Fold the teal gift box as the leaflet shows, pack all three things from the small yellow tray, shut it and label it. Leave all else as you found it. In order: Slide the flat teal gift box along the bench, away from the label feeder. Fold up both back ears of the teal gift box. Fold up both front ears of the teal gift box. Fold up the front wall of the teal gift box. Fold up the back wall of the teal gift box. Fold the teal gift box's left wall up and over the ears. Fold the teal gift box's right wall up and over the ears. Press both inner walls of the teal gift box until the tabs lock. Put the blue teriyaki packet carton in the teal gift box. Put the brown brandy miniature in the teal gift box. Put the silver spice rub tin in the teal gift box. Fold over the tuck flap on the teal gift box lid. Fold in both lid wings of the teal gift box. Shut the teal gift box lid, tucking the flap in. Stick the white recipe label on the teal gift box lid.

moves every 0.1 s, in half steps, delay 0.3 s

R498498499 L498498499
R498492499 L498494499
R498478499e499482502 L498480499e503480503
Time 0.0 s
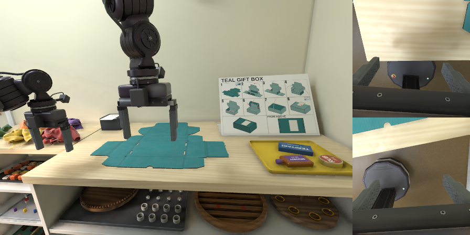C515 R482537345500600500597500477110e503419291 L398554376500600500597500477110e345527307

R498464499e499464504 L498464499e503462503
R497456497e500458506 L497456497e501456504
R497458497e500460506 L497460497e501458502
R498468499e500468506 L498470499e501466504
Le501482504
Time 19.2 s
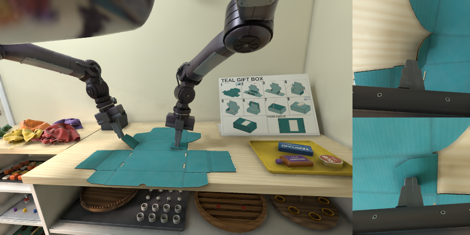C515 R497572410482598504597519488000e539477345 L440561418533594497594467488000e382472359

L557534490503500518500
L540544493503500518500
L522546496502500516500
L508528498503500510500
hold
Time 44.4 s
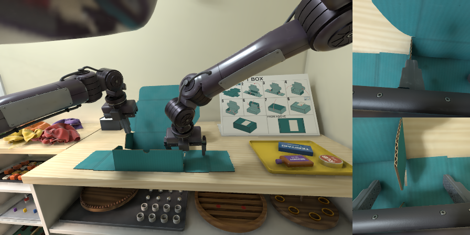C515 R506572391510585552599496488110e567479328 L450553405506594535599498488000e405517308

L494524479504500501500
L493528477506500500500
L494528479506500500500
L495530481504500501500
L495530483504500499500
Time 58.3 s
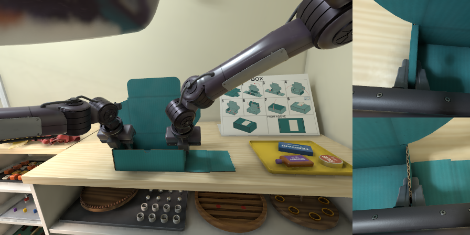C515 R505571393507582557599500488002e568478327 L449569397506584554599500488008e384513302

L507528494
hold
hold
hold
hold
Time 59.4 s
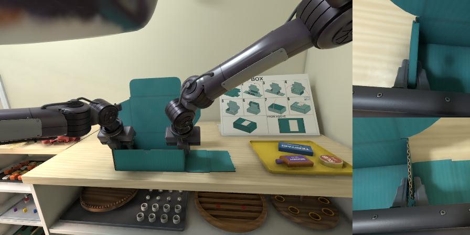C515 R505571393507582557599500488022e568478328 L450570397506584554599500488009e384514302

R518416482e530478483
R533430484498500501500 L505514495502500499500
R559456487
R584480487
R594498486
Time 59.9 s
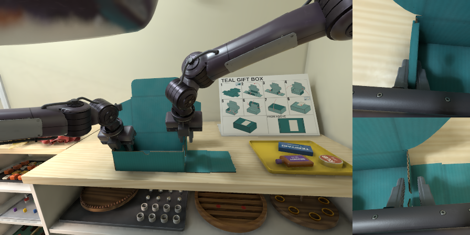C515 R508555389506583555599501488022e575474323 L450570397507584553599500487008e385514302

R594506488
R592514488e535466446
R588522487
R588528489
R582530487
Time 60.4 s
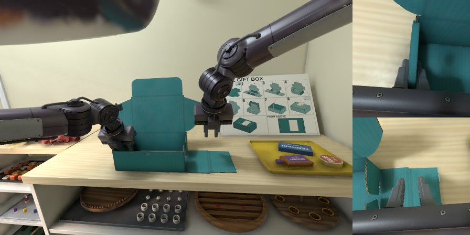C515 R533554386506584554599500488022e588464307 L450570397507584553599500487008e385514302

R552516492
R516504498
hold
hold
hold
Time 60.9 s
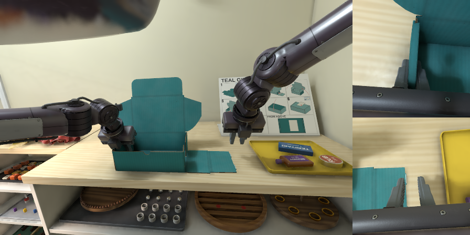C515 R550560384506584554599501488022e592461298 L450570397507584553599500487008e385514302

hold
hold
R498500501
hold
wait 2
R501514498499500498478
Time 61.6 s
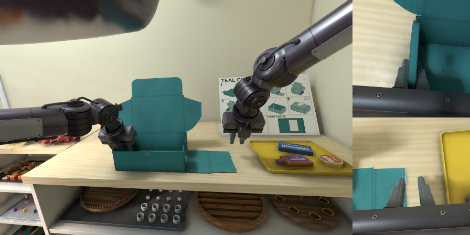C515 R549560384506584555599500488022e592461298 L450570397507584553599500487008e385514302

R501528496
R501534496500502500500
R501532496
R501532496
R498532494
R495526497
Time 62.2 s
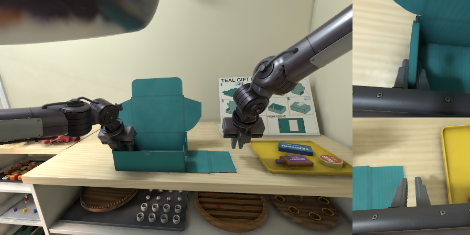C515 R550565384507584554599500487005e591463300 L450570397507584553599500487008e385514302

R494520500e492508517
R485512500
R478500502501500502500
R484488501501500510500
R492478502501500518500
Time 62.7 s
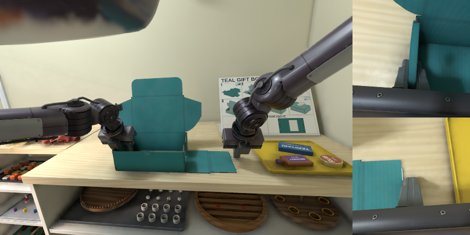C515 R549573383507584554599500487000e589467303 L450570397507584553599500487008e385514302

R490472503503498526500
R488470503505498534500
R487466504507500538500
R483464505506500536500
R479462506504500536500
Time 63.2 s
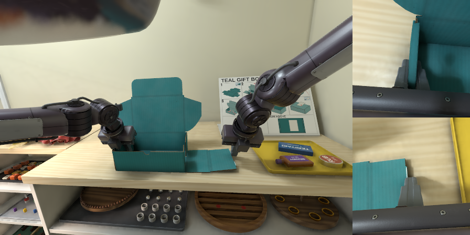C515 R547569383494583555598515487000e591464298 L450570397507584553599500487008e385514302

R473464506504500536500
R464470504506500536500
R455480502505498532500
R452504501504498520500
R456528500501500510500
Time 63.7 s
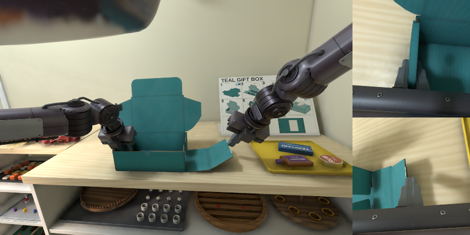C515 R544561384471575559589544488000e593460292 L450570397506584554599500488008e385514302

R460548497499498504500e484532532
R471550506e483532534
R474546503
R479536500
R479504500
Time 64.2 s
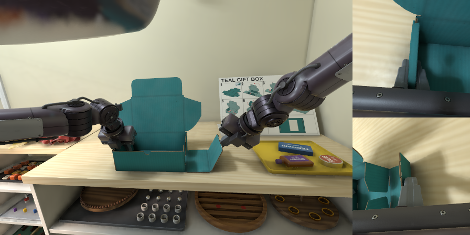C515 R534564385459568561580558489000e591465295 L450570397506584553599500488008e385514302

R473472501
R465454502
R457452504
R451458504
R451464504
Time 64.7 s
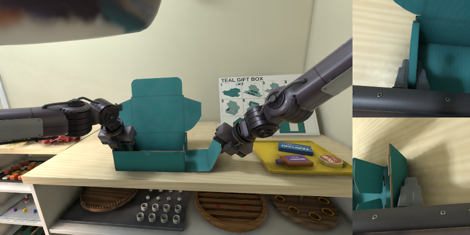C515 R529567386459568561581558489000e590468298 L450570397506584553599500488008e385514302

R468478503
hold
hold
hold
R498504499500500500540
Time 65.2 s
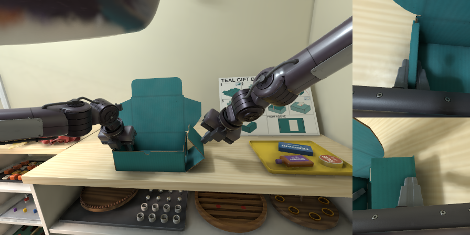C515 R521558387459568561581558489000e590466298 L450570397506584553599500488008e385514302

R500508500500500500540
R502510501498498501540
R502510501498498501540
R502508501500498500540
R498508501500500500540
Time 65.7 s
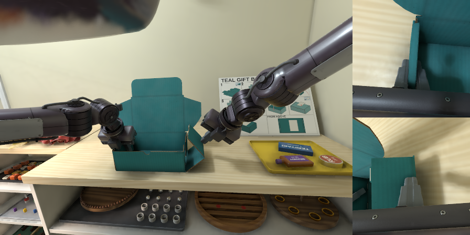C515 R521559387458568561580559490000e590467298 L450570397506584553599500488008e385514302

R487502504500500500532
R472496504
R464492506
R460490505e491504521
R460490505
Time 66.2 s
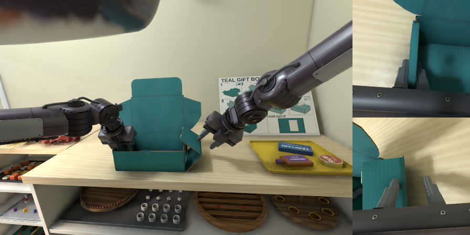C515 R521559387457567560580559491054e590467299 L450570397506584553599500488008e385514302

R460490505
R462492505
R460492505
R455494504
R457496504499500498500
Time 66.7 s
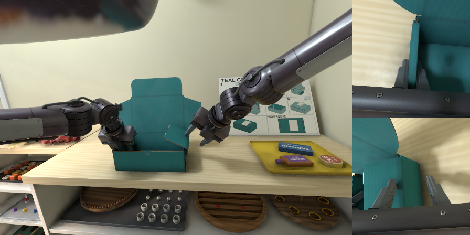C515 R511556388457568560580559490054e588469303 L450570397506584553599500488008e385514302

R471502502498500486500
R485506500496500472500
R494506500496500466500e480500541
R496508499496500466500
R496508499495500466500
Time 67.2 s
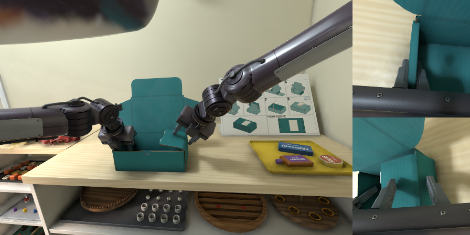C515 R502556390460570560583555490054e585472308 L450570397506584553599500488008e385514302

R498510499495500466500
R498510499496500466500
R498512501496500466500
R500514500495500466500e454520542
R500518500496500470500e455520538
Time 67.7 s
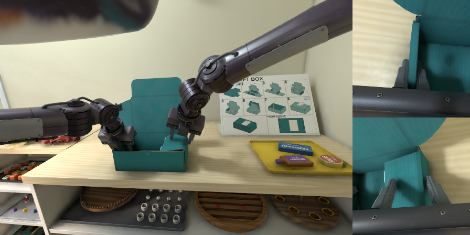C515 R501558390487581556597524489054e576474320 L450570397506584553599500488008e385514302

R500528500497502482500e467516524
R501540498498502494500
R501544498
R501540498
R502524499
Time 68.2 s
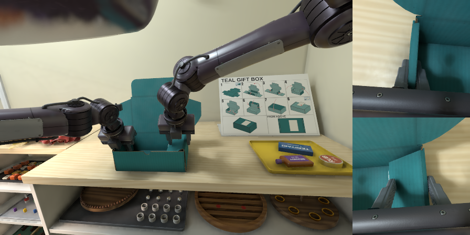C515 R500561390506584555599500488054e568478328 L450570397506584553599500488008e385514302

R500508500
hold
R500500500
R500500500500500500494
R502500499
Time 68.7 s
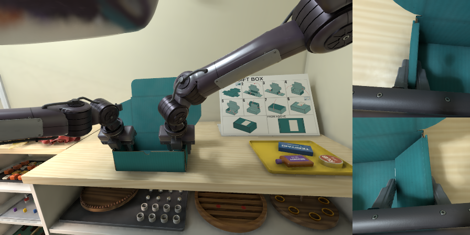C515 R500569390506584554599500488054e566479328 L450570397506584553599500488008e385514302

R504500499
R512498499
R518498497500500500494
R524498497
R524498497502500499494
R516496498
R506494498500500500494
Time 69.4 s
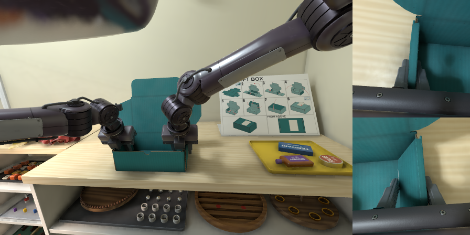C515 R503569389506584554599500488043e568479327 L450570397507584553599500488008e385514302

hold
R502500499499500498494
R502500499
R502500499500500500494
hold
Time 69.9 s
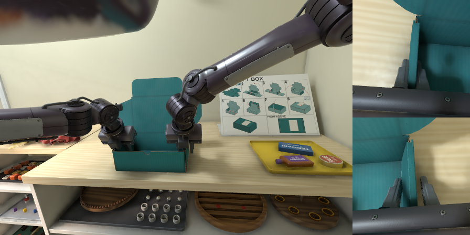C515 R505568389506584554599500488026e570477326 L450570397507584553599500487008e385514302

R502500499500502500494
hold
R502500499501500498494
hold
R499500498499500498496
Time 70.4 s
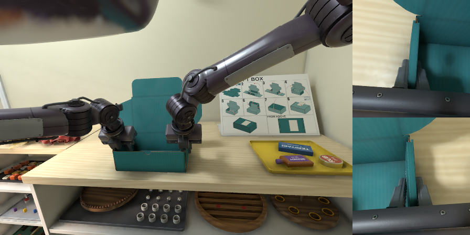C515 R505568389506584554599501488016e570477325 L451570397507584553599500487008e385514302

hold
R496500499500500500497
R496500499500498500500e496494507
hold
hold
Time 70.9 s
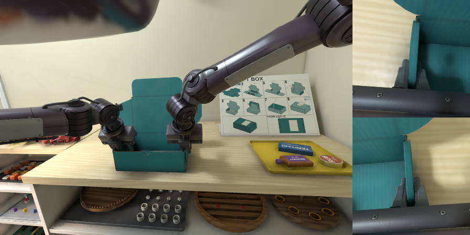C515 R506568389507584554599500487009e570477325 L450570397507584553599500487008e385514302

R496508499
R496516499
R496526499
R498532499
R498534499
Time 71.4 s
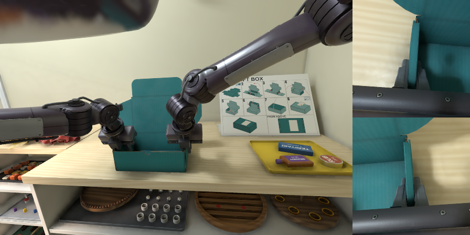C515 R506568389507584554599500488009e570477326 L450570397507584553599500487008e385514302

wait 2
R497528497498498501540 L501514498502500499532
R497528497498498501540 L499516498
R497528497498498501540 L499518498
R497528497498498501540 L499518498
R498522499502500499540 L499518498
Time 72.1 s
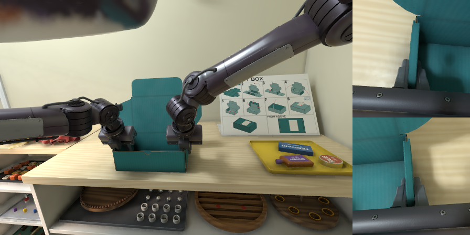C515 R506569389507583555599500487009e569477326 L450570397507584553599500487008e385514302

R500520500503500497540
R500520500 L498520499
L498520499504500501500
L498520499
hold
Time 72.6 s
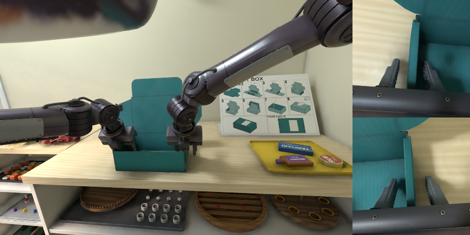C515 R506570389505585552599501489059e569478326 L451570396507585553599499487040e386514302

hold
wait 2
Le480494516
Le462484536
Le454474549
L499520498e455470554
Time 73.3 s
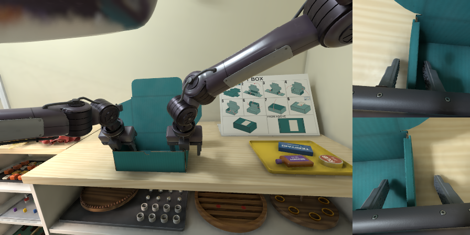C515 R506570389505585552599501489079e569478326 L451570396507585553599499488040e385514303

Le458468558
Le463466559
Le469462561
Le474460562
Le480460560
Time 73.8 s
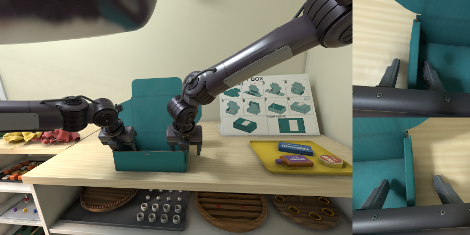C515 R506570389505585552599501489079e569478326 L450570396507585553599499488040e377509313

Le484460561
Le488458562
Le494456560
R500520500506502498500 Le500456558
Le504456557
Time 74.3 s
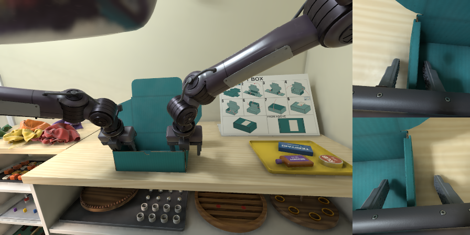C515 R506570389505585552599501489079e570478326 L450570396507585553599499488040e370497330

Le510458555
Le513458554
Le519456553
R500494500 L502494499505500503490e511462538
R500450500e510486499 L502450499e494472516
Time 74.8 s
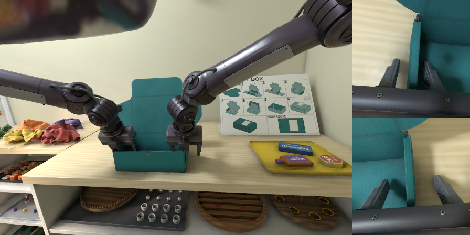C515 R506570389505585552599501489079e570478326 L450570396508585553599499487040e370486344

R504414499503498497500e519476495 L499412498504504501500e482476501
R512404490497494497500e521472494 L491400492502510501500e477474498
R524426481489488497500 L482416488497518505500
R539458476478480496500 L471444487492530509500
R552486473469474494500 L466464489491540511500
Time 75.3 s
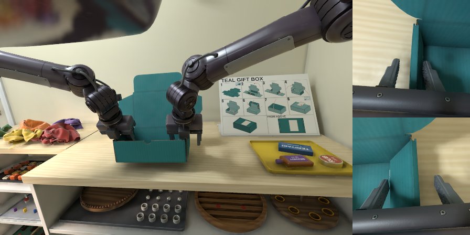C515 R507556389505586551600500491079e573474325 L450555396509584553599500483031e367477348

R560498470462470492500 L459474489489546512500
R582504468461468488500 L447476490487550514500
R611510466463468486497 L428478496489550513500
R501500496500498500500 L499498496499502498500
hold
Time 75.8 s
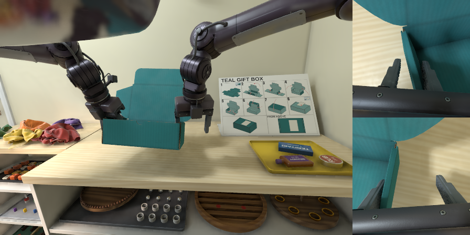C515 R511548383496595531599500514087e577468324 L447545392519589541588503453037e361470346

R505498496499496502500 L496496495498506494506
R505500496498496501497
L496500499
hold
L498500501500500500500
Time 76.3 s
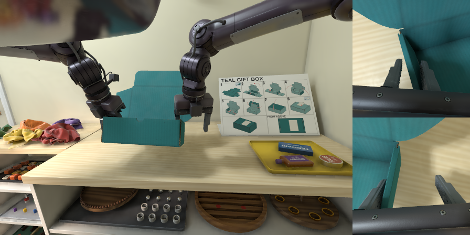C515 R511548383496595530599500513083e577468324 L448544391519589541588503453035e361470347

L496500499
hold
R503502497 L496502499
R506516498 L498518501
R507530502500500500497 L499536502
R507536502 L499544502
